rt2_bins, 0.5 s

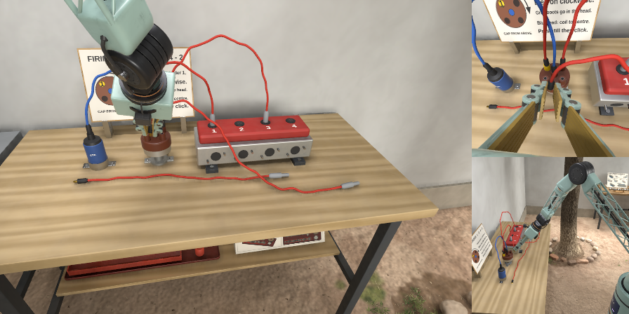R 867 -403 172, 63 9 -77, -5 -99 -16, 14. Base. Camera 149 -496 569, 80 -17 -58, -19 -98 3

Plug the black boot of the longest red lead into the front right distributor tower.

0 152 109 124 97 114 153 255 128 128 128
